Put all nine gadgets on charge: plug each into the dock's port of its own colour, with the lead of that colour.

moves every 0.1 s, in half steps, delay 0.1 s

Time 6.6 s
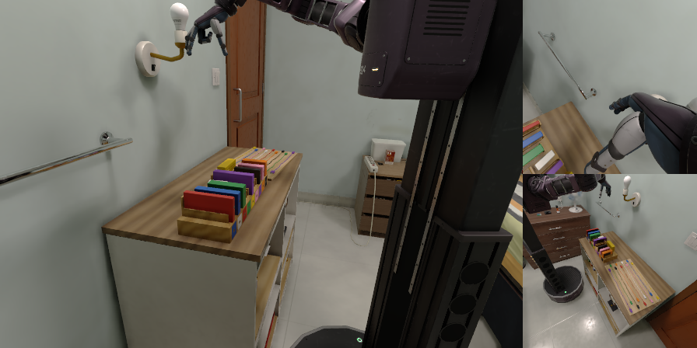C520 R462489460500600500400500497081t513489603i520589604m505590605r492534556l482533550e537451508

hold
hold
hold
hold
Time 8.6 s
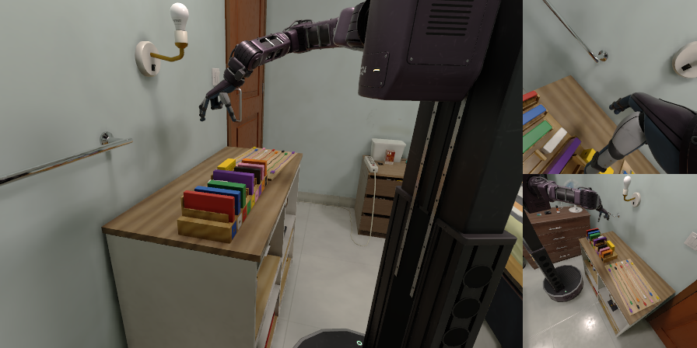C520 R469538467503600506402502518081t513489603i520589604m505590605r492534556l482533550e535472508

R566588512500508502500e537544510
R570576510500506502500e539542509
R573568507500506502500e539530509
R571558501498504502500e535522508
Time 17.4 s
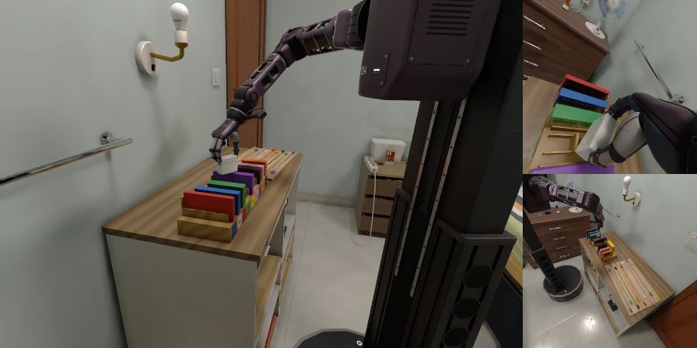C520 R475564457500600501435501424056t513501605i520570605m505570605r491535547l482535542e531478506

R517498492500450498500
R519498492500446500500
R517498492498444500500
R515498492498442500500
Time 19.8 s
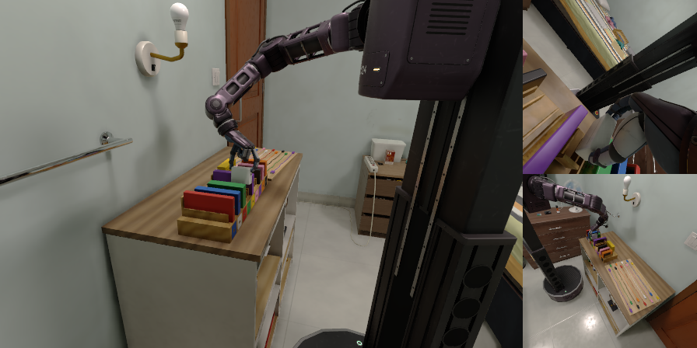C520 R488573456494598479597500475056t513501605i520570605m505570605r491535547l482535542e512487491

R503520506487500506500
R502506500
hold
hold
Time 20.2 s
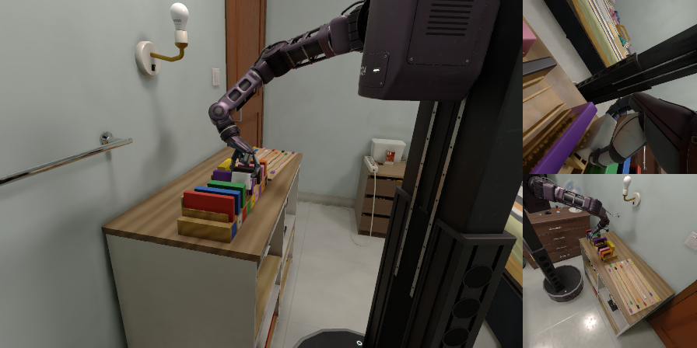C520 R488577457491595470597501475056t513501605i520570605m505570605r491536547l482535542e514491493

hold
R509504495501500512500
R515508492501498524500
R517508492504498530500
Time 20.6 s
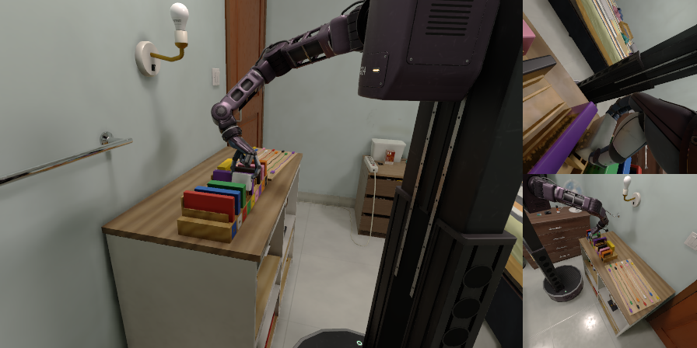C520 R489578457486595471597507476056t513501605i520570605m505570605r491536547l482535542e515490494

R515508494505500528500
R510504499
R506502503500500504500
R503500506504500500500
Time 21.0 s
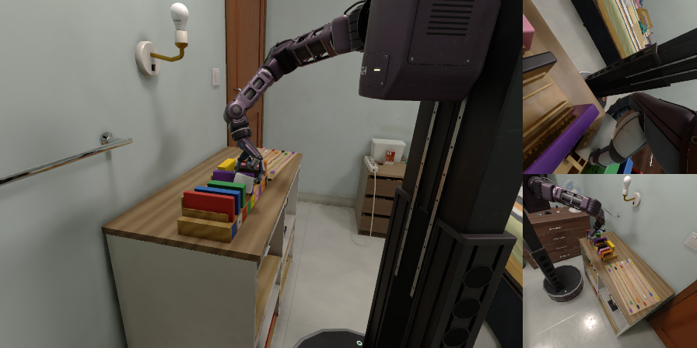C520 R491579457472592473595522476056t513501605i520570605m505570605r491536547l482535542e521488498

R502498502508502499500
R501498494516504496500
R501498490521504493500
R496498486525506493500
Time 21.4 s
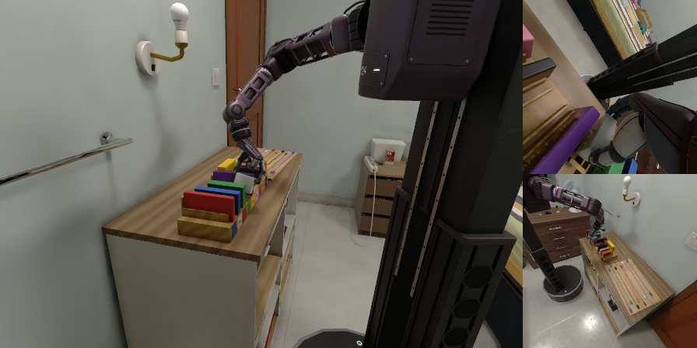C520 R492579457473594481595522476056t513501604i520570605m505570605r491536547l482535542e520488498

R496500484528506495500
R496502484528506495500
R498502484525506493500
R498504486519504494500e477510475
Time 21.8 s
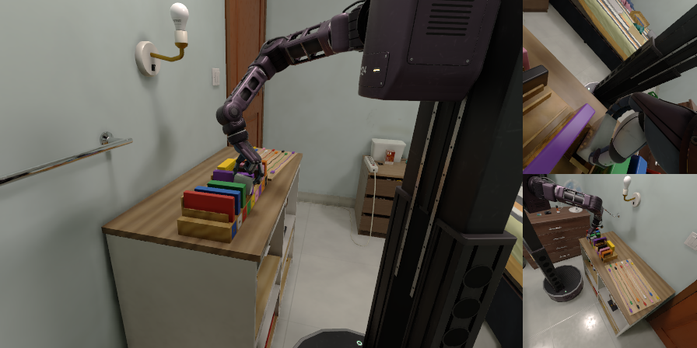C520 R491579455477597501595522477056t513501604i520570605m505570605r491536547l482535542e513487492

R497506490513502494500
R495508495503500492500
R496506498495500489500
R498504498495500491500
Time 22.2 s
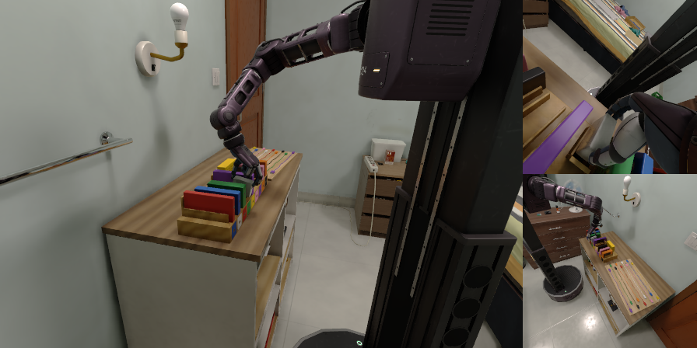C520 R490581453483598508596518477056t513501604i520570605m505570605r491536547l482535542e509490487

R500500498
hold
hold
hold
R496502500502500496500
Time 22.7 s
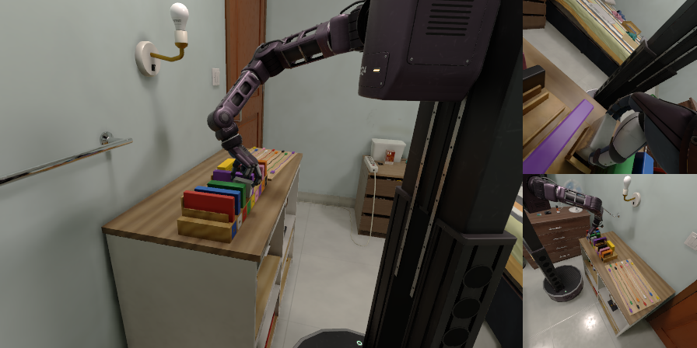C520 R490581453486599506596515476056t513501604i520570605m505570605r491536547l482535542e508491486

R492504501503500490500
R490506499500500486500
R490506499494500485500
R492506501492500487500
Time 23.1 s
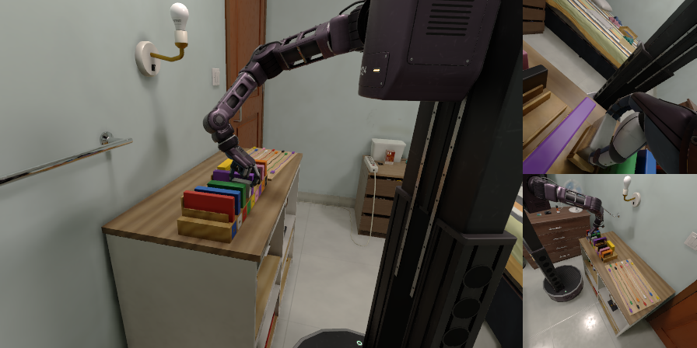C520 R488582454493599507597509477056t513501604i520570605m505570605r491536547l482535542e506493483

R496508500
R500508498
R500506498
R500504498
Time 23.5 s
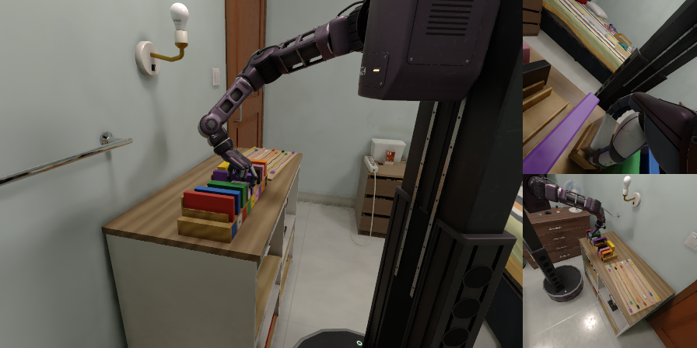C520 R487584454499600503597502476056t513501604i520570605m505570605r491536547l482535542e505496481

R498504498
hold
hold
R500500498t501524498i499488499m499488498
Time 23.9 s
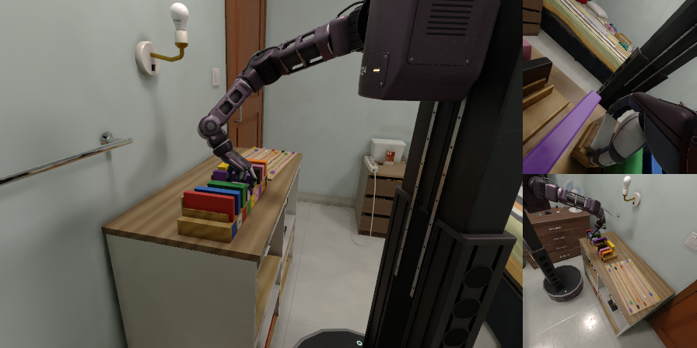C520 R486585454499600503597502476056t513501604i520570605m505570605r491536547l482535542e505497480

Rt500510500i500495500m500495499
R502500498t500499500i500501500m500501500
Rt500497500i500503500m500503500
Rt500496500i500505500m500504500
Rt500493500i500512500m500512500r500500502l500500502
Rt500493499i500509500m500510500r500499503l500499503
Rt500497500m500507500r500497504l501498505
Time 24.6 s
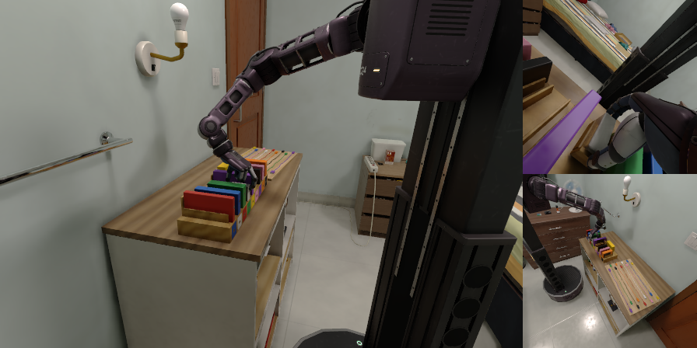C520 R486585454499600503597502476068t513496604i520577605m506576605r491536547l482535543e505497480

Rt500503501r500498505l500499503
Rr500500503
Rt500504500r500500503l500500501
R502496498l501500501
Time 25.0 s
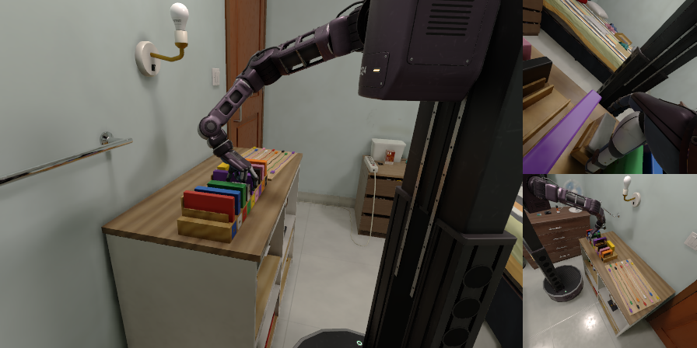C520 R486585454499600503597502476075t513494605i520582605m506583605r491534553l482533547e505497480

R502490498r500500502
R502480500496500498500l500500501
R502470500494500497500r500500501l500500501
R502476500l500500501
